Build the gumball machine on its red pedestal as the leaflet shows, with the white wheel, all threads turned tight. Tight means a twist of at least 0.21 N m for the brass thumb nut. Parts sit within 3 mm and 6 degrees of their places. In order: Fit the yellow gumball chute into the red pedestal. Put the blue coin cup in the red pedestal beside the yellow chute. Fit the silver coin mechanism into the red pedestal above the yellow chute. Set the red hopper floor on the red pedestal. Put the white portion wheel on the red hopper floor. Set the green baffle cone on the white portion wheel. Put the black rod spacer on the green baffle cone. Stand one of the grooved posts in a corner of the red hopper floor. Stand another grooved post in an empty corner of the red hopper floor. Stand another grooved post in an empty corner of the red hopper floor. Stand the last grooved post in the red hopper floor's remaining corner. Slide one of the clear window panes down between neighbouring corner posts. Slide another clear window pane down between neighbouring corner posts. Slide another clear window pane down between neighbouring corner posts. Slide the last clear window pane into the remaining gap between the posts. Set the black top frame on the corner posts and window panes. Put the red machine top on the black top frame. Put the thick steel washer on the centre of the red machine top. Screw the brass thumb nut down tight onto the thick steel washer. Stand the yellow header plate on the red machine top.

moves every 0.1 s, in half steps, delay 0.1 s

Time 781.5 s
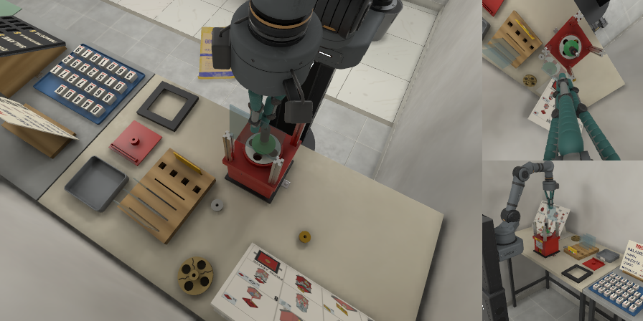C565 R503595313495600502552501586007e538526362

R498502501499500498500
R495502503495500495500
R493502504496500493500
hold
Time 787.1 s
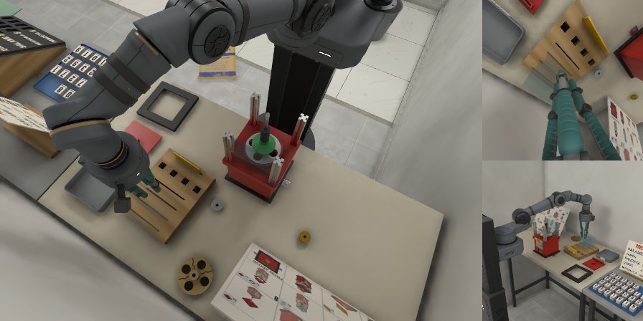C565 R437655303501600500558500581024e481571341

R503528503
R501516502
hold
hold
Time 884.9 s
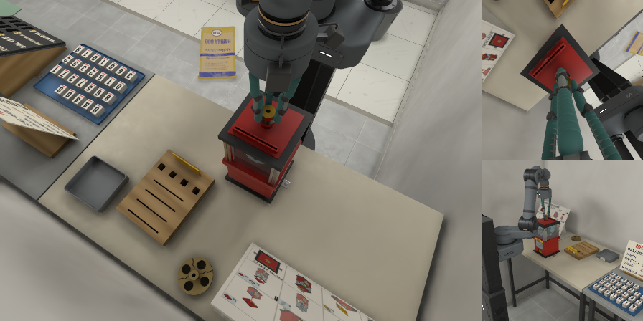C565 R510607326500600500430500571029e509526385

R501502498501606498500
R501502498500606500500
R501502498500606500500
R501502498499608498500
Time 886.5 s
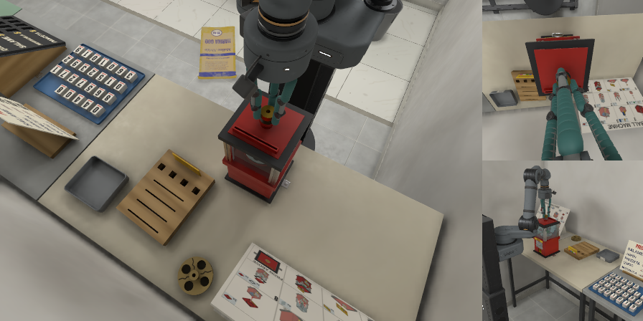C565 R510607326500600500599500514037e509525385

hold
R499502502498492499500
R499502502498456499500
R502500501500418500500
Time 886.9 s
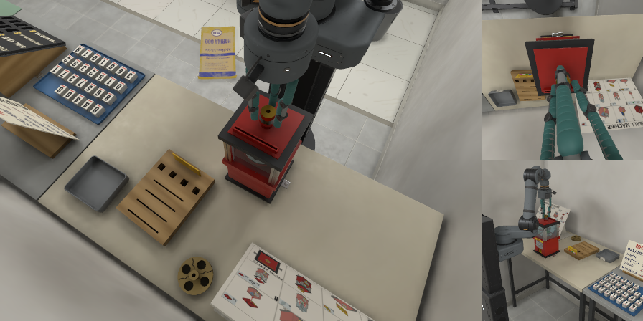C565 R510607326500600499598500521041e509525386

R501500498500402500500
R501500498500400500500
R500500500500400500500
R499500502499398502500
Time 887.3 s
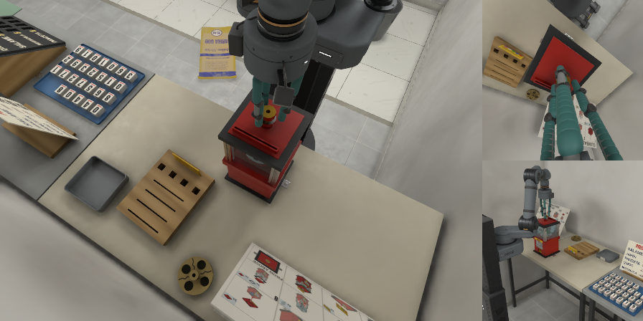C565 R510607326501600499558500581041e509525385

R500500500499398502500
R500500500500398500500
R500500500500398500500
R500500500500400500500
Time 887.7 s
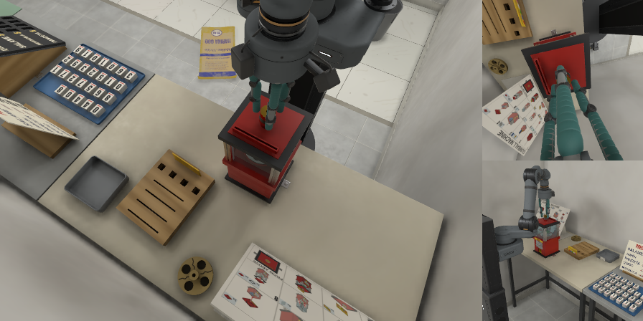C565 R510607326500600499484501599041e509525385

R500500500500400500500
R500500500500398500500
R500500500500398500500
R500500500500398500500
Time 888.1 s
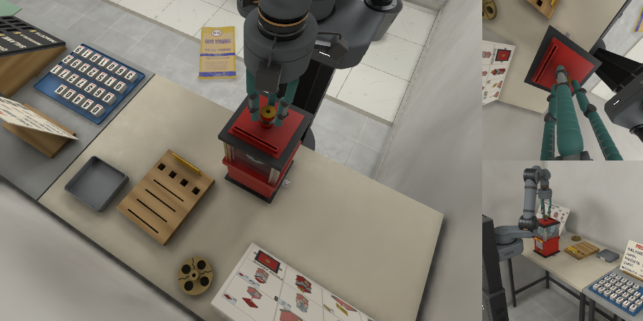C565 R510607326501600499414501551041e509525385

R500500500500400500500
R500500500500400500500
R500500500500398500500
R500500500499398502500
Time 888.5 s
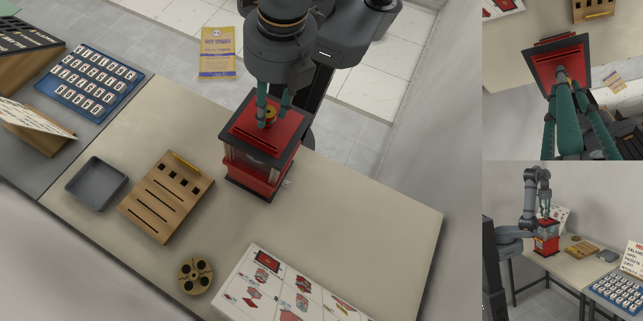C565 R510607326501600499401501485041e509525385

R500500500499398502500
R500500500500398500500e496506501
R500500500500400500500
R499500502500400500500
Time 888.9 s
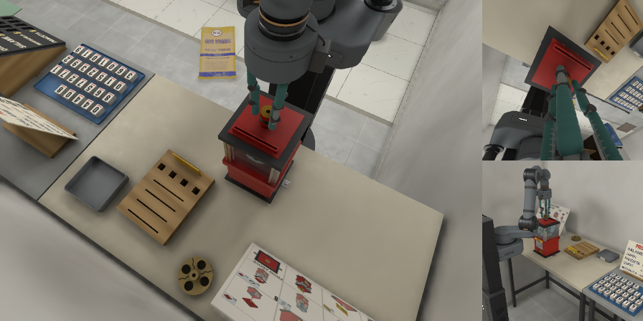C565 R510607326500600499448500415041e509526385

R500500500500398500500
R501500498500398500500
R500500500500400500500
R500500500499406502500
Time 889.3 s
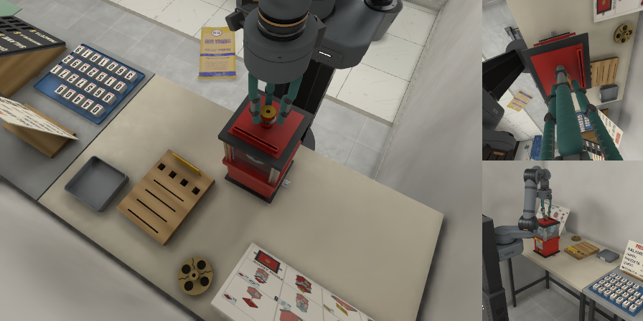C565 R510607326501600499514499401041e509525385

R500500500499442502500
R500500500500480500500
R500500500
R500500500500502500460
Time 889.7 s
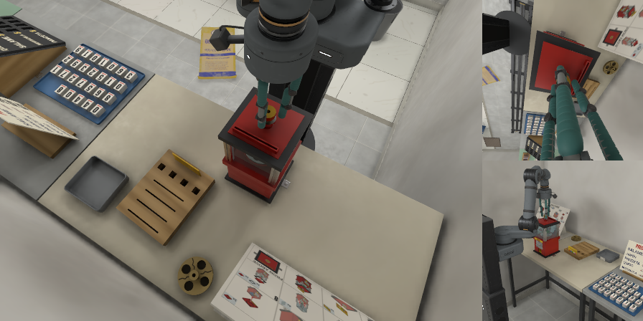C565 R510607326500600499548499412041e509525385

hold
hold
hold
hold
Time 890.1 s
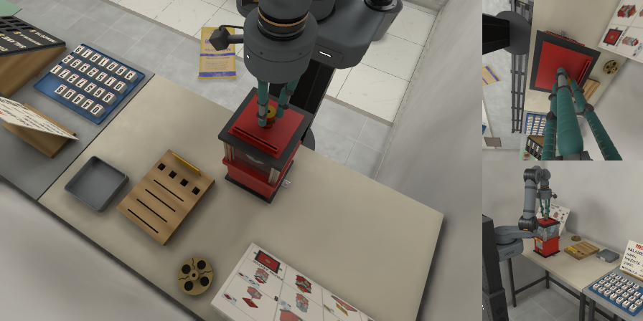C565 R510607326500600499547499412031e509525385

hold
hold
hold
hold
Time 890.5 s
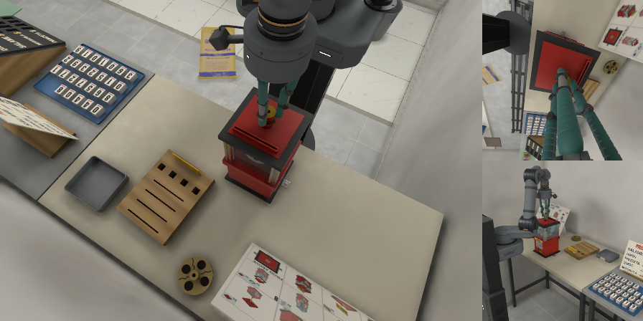C565 R510607326500600499547499412030e509525385

hold
R501500498500542500500
R501500498500586500500
R501500498500602500500
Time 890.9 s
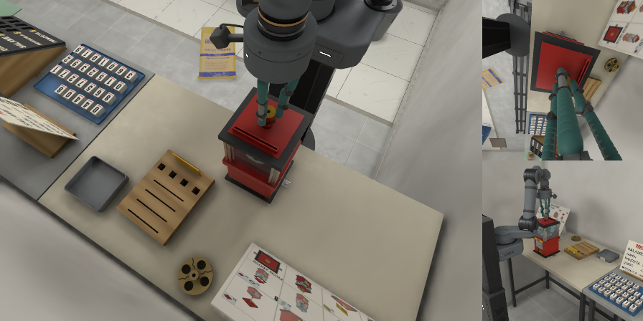C565 R510607326500600499527499404030e509525385

R501500498501602498500
R501500498501602498500
R501500498500602500500e498506501
R502500499500602500500
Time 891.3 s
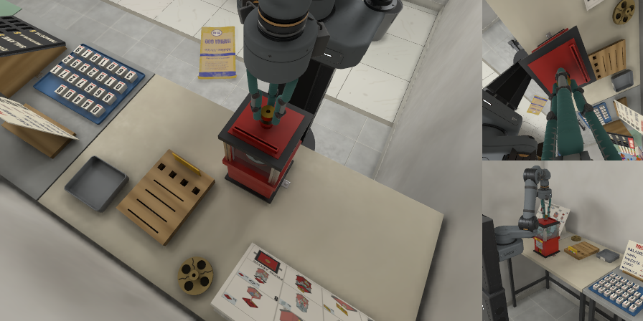C565 R510607326500600499451500413030e509526385

R501500498501602498500
R501500498501602498500
R501500498500600500500
R501498498500600500500
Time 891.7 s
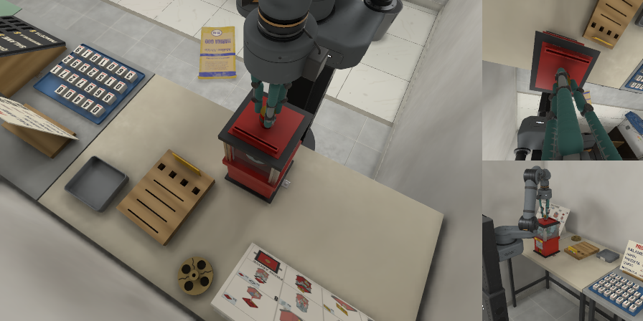C565 R510607326500600500404500473030e509526385

R501498498498602499500
R501498498498602499500
R501498498500602500500
R501498498500602500500
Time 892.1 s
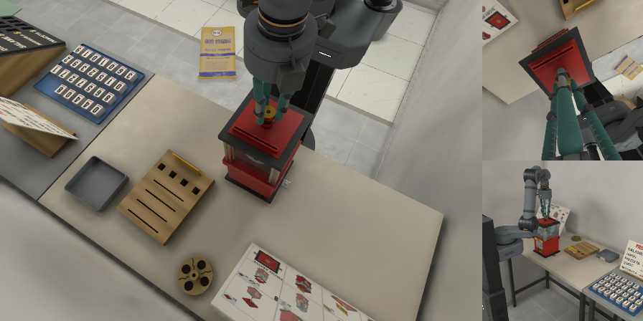C565 R510607326500600500412500548029e509525385

R501498498498600499500
R501498498498602499500e495504503
R501498498500602500500
R501498498498600499500
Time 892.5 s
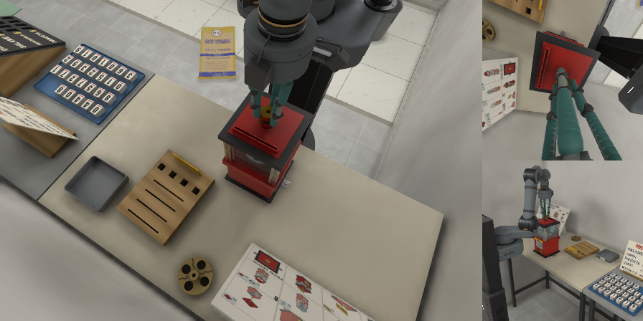C565 R510607326500600500471500596029e509526385

R501498498500602500500
R501498498500602500500
R501498498498602499500
R501498498498600499500
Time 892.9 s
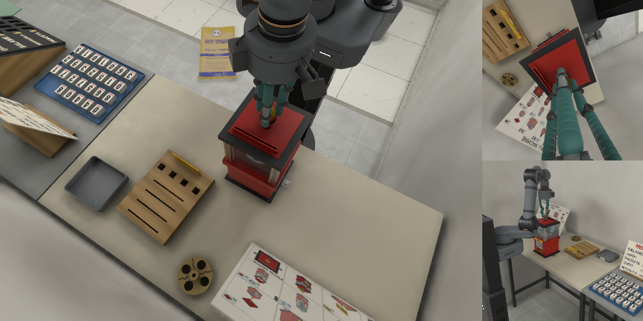C565 R510607326500600500547500588029e509525385

R501498498500600500500
R501498498500602500500
R501498498498594499500
R501498498500558500500
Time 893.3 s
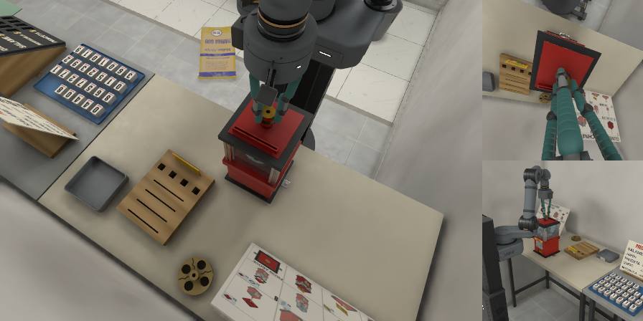C565 R510607326500600500595500531029e509525385

R501498498500520500500
hold
hold
R501500498498500499511
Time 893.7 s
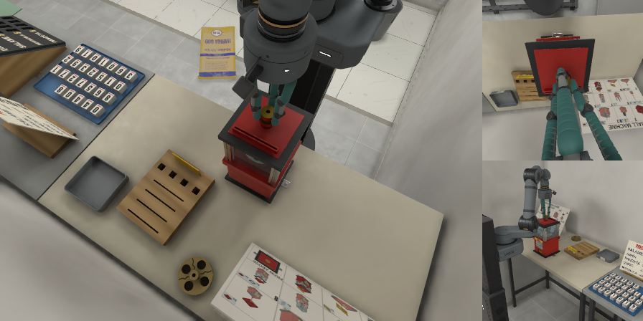C565 R510607326500600500599500514029e509525385

R502500499498492499500
R502500499500456500500
R500502500500418500500
R498502501500402500500
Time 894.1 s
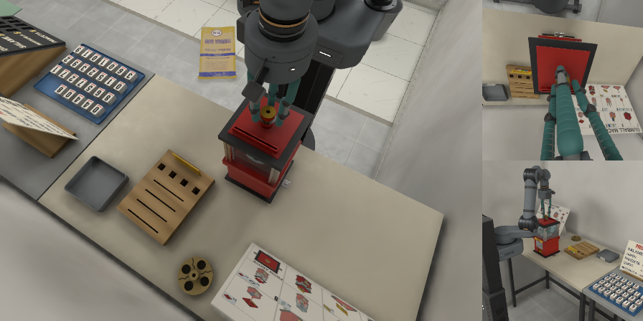C565 R510607326500600499589500545041e509525385

R499500502500398500500
R500500500500398500500
R500500500500400500500
R500500500500400500500
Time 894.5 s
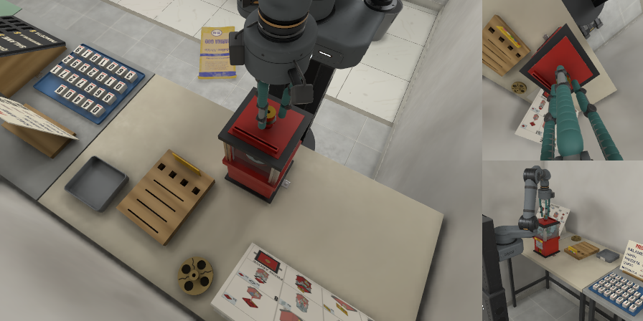C565 R510607326501600499532500595041e509525385

R500500500500398500500
R500500500498398499500e495506503
R500500500498398499500
R499500502500398500500
